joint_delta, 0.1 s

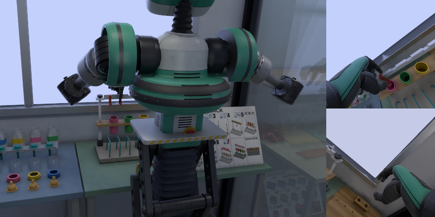R joints -4 63 3 117 48 -42 19, 510 -335 356, 40 7 -91, 90 16 41, 38, tips 15 20 124, 24 73 126, 7 73 125, -9 40 66, -21 39 60. L joints 50 24 -53 89 25 -79 48, 570 75 283, 1 -1 -100, -100 0 -1, 16, tips 15 -25 124, 15 -69 126, 6 -43 73, -10 -40 66, -22 -39 59. Torso joints 439. Base. Camera -945 391 724, 89 -33 -31, -32 -94 6

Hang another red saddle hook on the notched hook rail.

R500500500500500500500501t500500500m500501500r500500500l500500500 L505500503503504492498501t500500500i500500500m500499501r500501500l500500500 B500500500
